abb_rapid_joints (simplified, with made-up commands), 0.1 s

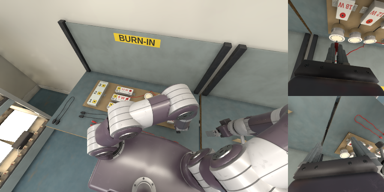R joints 41 -5 42 120 32 23 -106, 283 -326 262, 17 13 -98, -58 82 1, 94. L joints -60 40 27 101 71 -40 -15, 394 -118 190, 71 -1 -70, 1 100 0, 12. Torso joints 832. Base. Camera 9 14 894, 52 14 -84, 25 -97 0
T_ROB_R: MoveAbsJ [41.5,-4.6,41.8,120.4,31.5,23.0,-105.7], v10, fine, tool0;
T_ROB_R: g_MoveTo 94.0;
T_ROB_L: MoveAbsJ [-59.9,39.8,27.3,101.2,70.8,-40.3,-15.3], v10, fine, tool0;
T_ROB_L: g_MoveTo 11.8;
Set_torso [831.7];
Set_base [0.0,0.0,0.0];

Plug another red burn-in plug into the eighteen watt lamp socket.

T_ROB_R: MoveAbsJ [41.4,-4.6,41.7,120.4,31.5,23.0,-105.7], v10, fine, tool0;
T_ROB_L: MoveAbsJ [-59.7,40.7,27.9,100.5,69.7,-40.5,-14.2], v40, fine, tool0;
T_ROB_L: g_MoveTo 0.0;
Set_base [0.0,-0.1,0.0];
